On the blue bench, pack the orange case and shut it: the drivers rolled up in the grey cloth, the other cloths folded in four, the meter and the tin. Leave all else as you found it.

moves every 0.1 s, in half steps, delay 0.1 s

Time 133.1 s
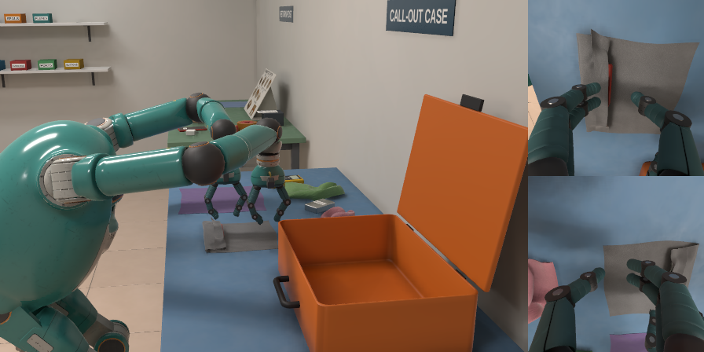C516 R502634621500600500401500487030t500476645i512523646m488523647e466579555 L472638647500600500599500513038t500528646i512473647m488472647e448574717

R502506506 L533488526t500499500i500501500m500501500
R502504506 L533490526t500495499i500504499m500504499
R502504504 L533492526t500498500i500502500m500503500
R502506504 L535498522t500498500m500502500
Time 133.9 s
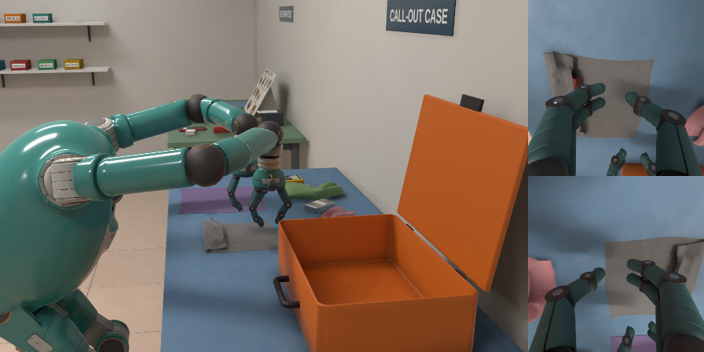C516 R502637624500600500401500487030t500476645i512523646m488523647e467580557 L487637657500600500599500513028t500522645i512477647m488477647e447575720

R502506506 L541508518
R504508506 L541508516t500503501i500499501m500499501
R504508504 L537506514
L521504509502498500500
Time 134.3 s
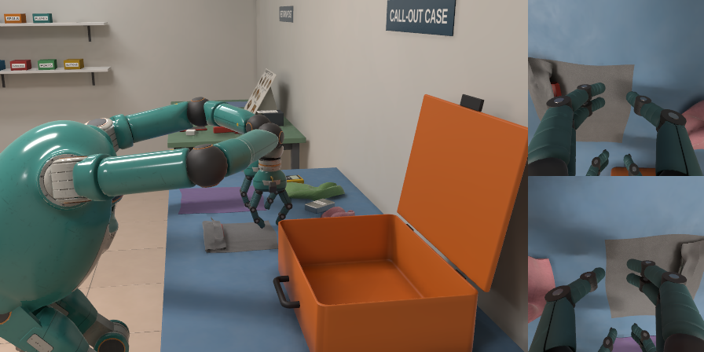C516 R503638625500600500401500487030t500476645i512523646m488523647e467581559 L496638661500600500599500513029t500524646i512477647m488477647e448578719

L508502504
hold
hold
R502510500 L502510498
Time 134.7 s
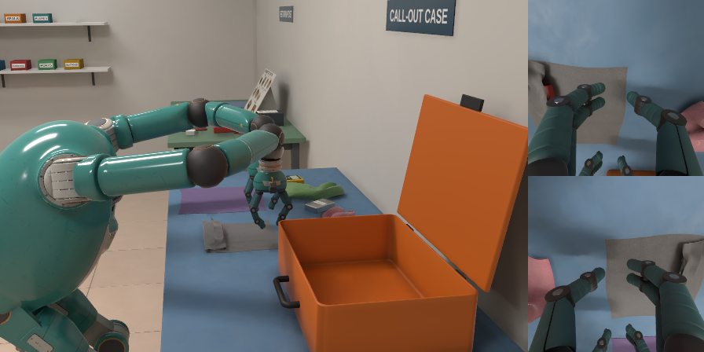C516 R503638625500600500401500487030t500476645i512523646m488523647e467581559 L498639662500600501599500514030t500524646i512477647m488477647e449578717

R502522498498500500500 L504520498498502500500
R504526498 L506524496
R504524498 L508522496
R504522498 L506524498
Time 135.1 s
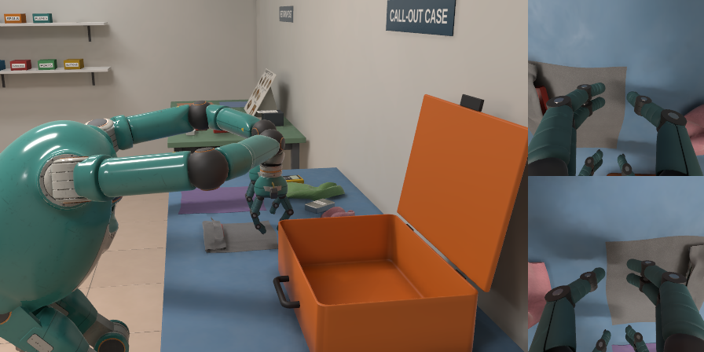C516 R504643625500600499401500487030t500476645i512523646m488523647e467583559 L499643661500600500599500513030t500524646i512477647m488477647e449580717

R502522498 L506524498
R502520500 L504520498
R502518500 L502516500
R500516500 L500516500
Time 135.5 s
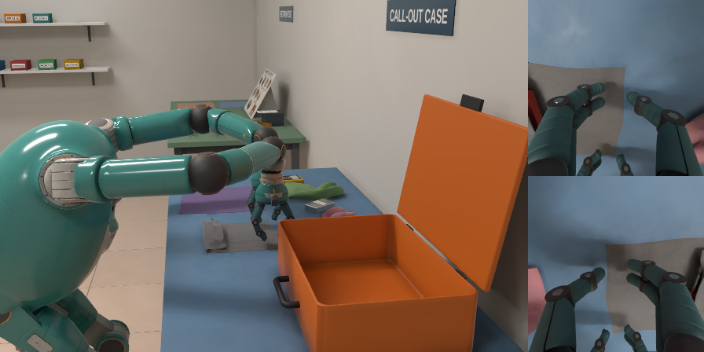C516 R504647625500600499401500487030t500476645i512523646m488523647e468585559 L501647661500600500599500513030t500524646i512477647m488477647e450583716

R500514498 L498516500
R500510500
R500504500 L500502500
hold
